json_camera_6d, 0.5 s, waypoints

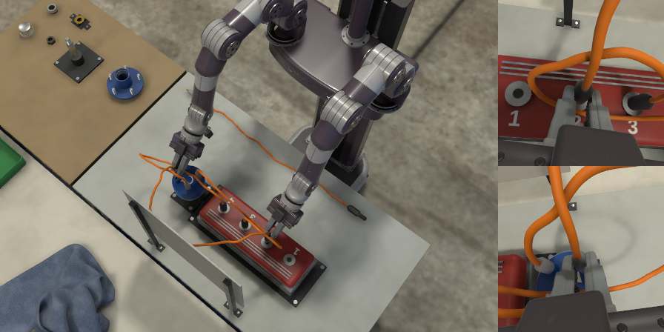R -232 15 1821, -38 82 43, -82 -51 25, 13. L 66 207 1737, -44 75 50, -72 -62 30, 16. Base. Camera 1852, -1 -41 -91
{"right": {"position": [-0.232, 0.015, 1.821], "rotation": [-0.425, 0.264, -0.866, -0.823, -0.512, 0.248], "gripper": 0.013}, "left": {"position": [0.066, 0.207, 1.737], "rotation": [-0.534, 0.234, -0.812, -0.725, -0.622, 0.298], "gripper": 0.016}, "base": [0.000, 0.000, 0.000]}

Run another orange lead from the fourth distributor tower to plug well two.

{"right": {"position": [-0.232, 0.021, 1.832], "rotation": [-0.422, 0.257, -0.870, -0.822, -0.512, 0.247], "gripper": 0.001}, "left": {"position": [0.063, 0.217, 1.751], "rotation": [-0.529, 0.233, -0.816, -0.724, -0.625, 0.291], "gripper": 0.000}, "base": [0.000, 0.000, 0.000]}
